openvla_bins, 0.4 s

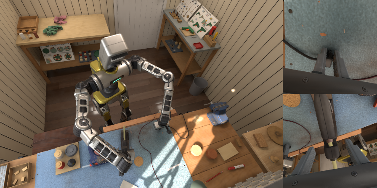R -106 350 903, -11 3 99, -99 3 -11, 68. L 144 286 1168, -8 56 82, -95 22 -25, 16. Base. Camera 2030, 9 -56 -83

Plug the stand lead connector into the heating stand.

130 126 128 124 124 117 98 129 121 118 129 127 128 1 128 128 128
